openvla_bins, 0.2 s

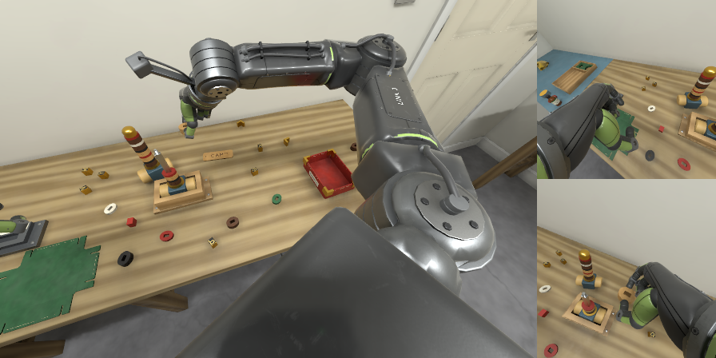R -201 -121 491, -36 65 67, -32 -76 57, 13, tips 17 27 107, 18 65 108, 6 45 63, -10 42 56, -22 42 51. L -436 61 344, 16 26 95, 91 33 -24, 30, tips 16 -16 107, 16 -78 107, 6 -43 74, -10 -40 66, -21 -39 60. Base. Head -41 53. Camera 550, 0 -60 -80

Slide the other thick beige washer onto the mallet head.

110 138 120 128 116 111 0 128 128 128 128 128 128 128 128 128 128 128 128 128 128 128 128 128 128 128 128 128 79 128 128 128 128 128 128 128 128 128 128 128 128 128 128 128 128 128 128 128 128
